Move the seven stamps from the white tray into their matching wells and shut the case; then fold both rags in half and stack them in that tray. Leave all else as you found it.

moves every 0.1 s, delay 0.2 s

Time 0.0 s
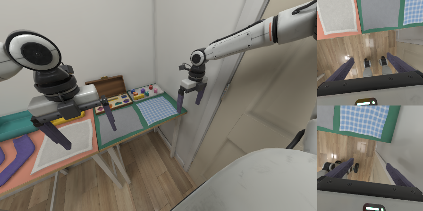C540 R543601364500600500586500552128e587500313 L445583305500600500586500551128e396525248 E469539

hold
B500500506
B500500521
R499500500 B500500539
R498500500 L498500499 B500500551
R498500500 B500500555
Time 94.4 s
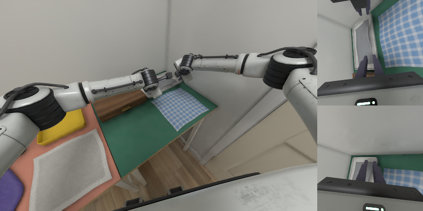C548 R539609407507576565549554432035e586537312 L496609376507576565549554432037e429550290 E488548

R528504445476503484500 L525503449477502484500e490505497
R525506450478503485500 L523505454479502485500
R520506460482502488500 L519507463483502488500
R514507473488502492500 L513507475488502492500
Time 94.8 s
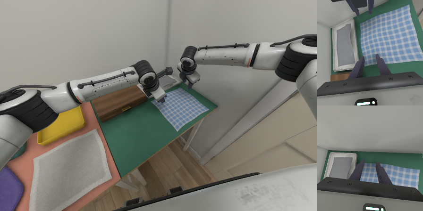C548 R550610385527588538555518418044e586531311 L506610355527589538555518418044e424553289 E488548

R507508486494501495500 L506506487494501496500
R502506495 L502505496
R501503499
R501501500499501500500 L500501500
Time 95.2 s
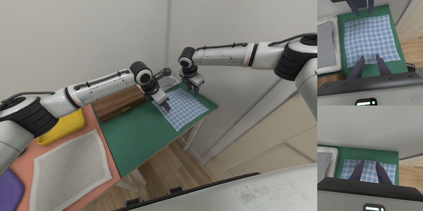C548 R555613375537590524554500416044e585532312 L511613346537590524554500416044e423556288 E488548

hold
hold
hold
R501505500500499500500 L501506500
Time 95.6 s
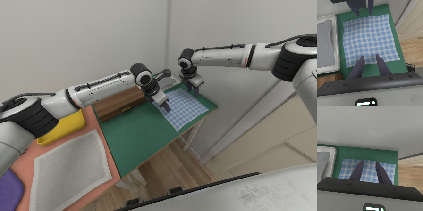C548 R555614375537590523554499416044e585532312 L511614346537590524554500416044e423557288 E488548

R502511500501498500500 L503512500500499500500
R502517501 L504517500
R502519501500499501500e499506501 L503518499499499500500
R501515500 L502515499
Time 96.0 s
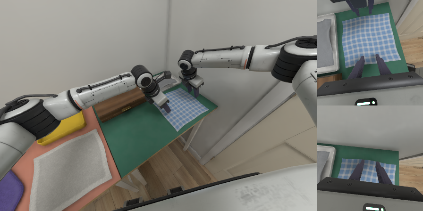C548 R556617375537590524555500417044e585534312 L512617346537590524555500417044e425559288 E488548

R500509500 L501509500
R500507500 L500507500
R500505500 L500506500
R500503500
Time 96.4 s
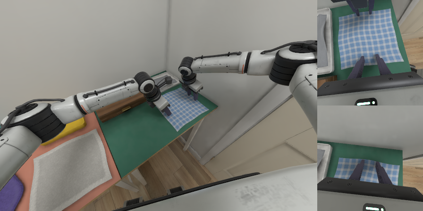C548 R556623375536590524556500417044e585536312 L512623346536590524556499417044e426561287 E488548

L500504500500500500500
hold
hold
R500503500500500500490 L500504500499500500490
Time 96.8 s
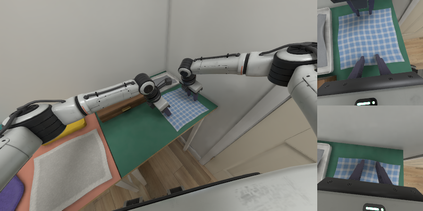C548 R556623375536590525556500417044e585536312 L512623346537590524556500417044e425562287 E488548

R500503500500500500490 L500504500499500500490
R500503500500499500490 L500504500500500500490
hold
R500503500500500501490 L500504500499500501490
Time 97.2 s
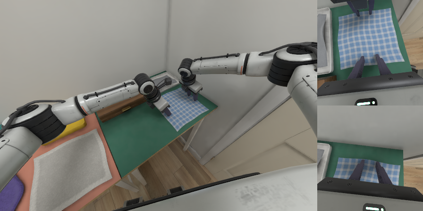C548 R556623375537590525556500417039e585536312 L513623346537590525556500417035e425562287 E488548

R500503500500500501490 L500504500499500501490
R500503500500500501490 L499504500499500500490
R500503501500500500490 L499504500500500500490
R499503501500500500490 L499504500500500500492
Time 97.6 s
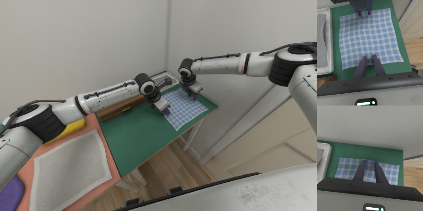C548 R556623375536590525556500417025e585536312 L513623346537590524556500417015e425562288 E488548

R499503501500500501490
R499503501500500501492
L499504500499500501500
hold
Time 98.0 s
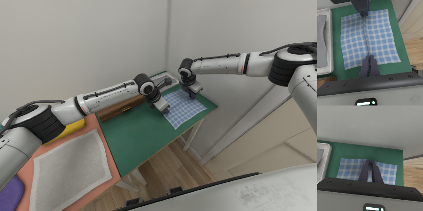C548 R556623375536590525556501417005e585536312 L513623346537589525556500417006e425562287 E488548

hold
R500503501500500500495 L499503500499500501495
R500502501
R500501500 L499502500
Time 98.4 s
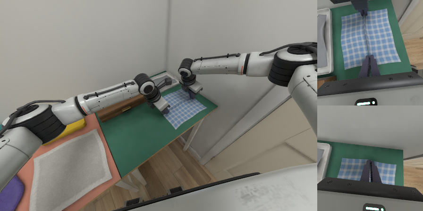C548 R556623375537590525556500417002e585536312 L513623346537590524555500417005e426562287 E488548

L499501500500500500500
R500500500
L499500500
R500499501
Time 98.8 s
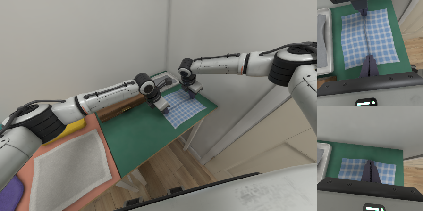C548 R556623375537590525556500417002e585536312 L513623346537590524555500417002e425562287 E488548

R500498500 L499499500
R500496500 L499496500
R500494500 L500493500
R500494500 L500494500
hold
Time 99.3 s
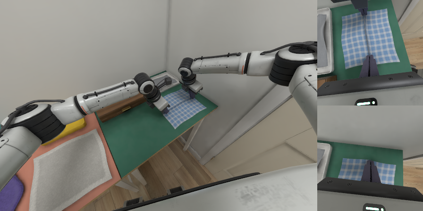C548 R556622375536590525556500417002e585535312 L512622346537590524555500417002e425561287 E488548

hold
hold
R500492501 L500492500
R499483502 L500482501e499488503
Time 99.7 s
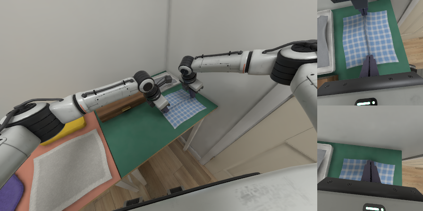C548 R556620375536590525556500417002e585535312 L512621346537590524555500417002e425560287 E488548

R498468502 L499468502e499479505
R498457502499500500500 L499457503
R497450503e499475496 L499450504
R497451504500500500500 L499451505
